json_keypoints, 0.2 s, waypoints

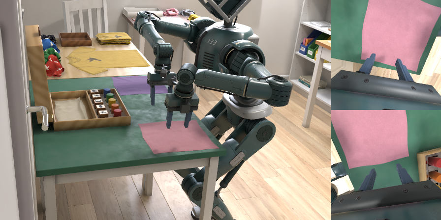R 357 142 849, 4 17 -98, 100 -1 3, 58. L 357 353 850, 4 -17 -98, -100 0 -4, 57. Base. Camera 848 1655 1525, -29 -86 -41, -95 29 6
{"right": {"points": [352.3, 121.8, 966.8, 317.8, 142.7, 847.3, 395.3, 142.1, 850.0]}, "left": {"points": [352.3, 373.7, 968.4, 318.2, 353.2, 848.8, 395.4, 352.9, 851.8]}, "base": [0.0, 0.0, 0.000]}

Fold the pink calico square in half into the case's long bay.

{"right": {"points": [335.4, 138.9, 944.0, 297.8, 159.9, 825.5, 375.3, 159.3, 826.2]}, "left": {"points": [335.5, 391.5, 946.7, 298.2, 371.0, 828.0, 375.4, 370.7, 828.9]}}
